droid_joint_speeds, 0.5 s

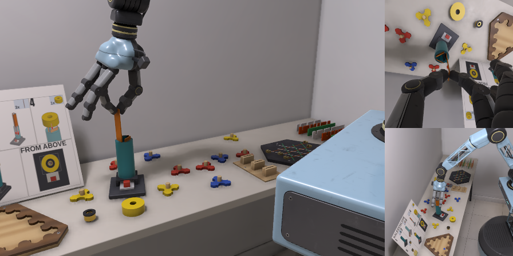R joints -15 28 -19 109 24 35 -102, 728 29 234, 19 8 -98, 11 99 10, 0, tips 0 -12 176, 30 94 176, 0 9 178, -30 108 170. Torso joints 484. Camera 39 507 424, 64 -71 -30, -75 -66 -2

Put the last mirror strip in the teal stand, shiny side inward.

[0.07, 0.15, 0.07, 0.03, 0.14, -0.15, -0.14, 1.00, 0.000, 0.000, 0.000, 0.000, 0.000, 0.000, 0.000, 0.000, 0.000, 0.000, 0.000, 0.000, 0.000]
